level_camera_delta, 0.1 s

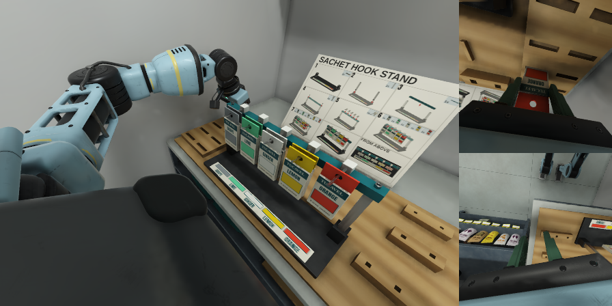R 314 229 -42, 0 100 0, -85 0 52, 32. L 40 349 607, 30 93 24, -62 0 78, 55. Base. Head 51 41. Camera 1298, 0 66 75, 100 0 0

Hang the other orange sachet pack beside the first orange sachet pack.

L500500500500500500488 B500500500 E500500
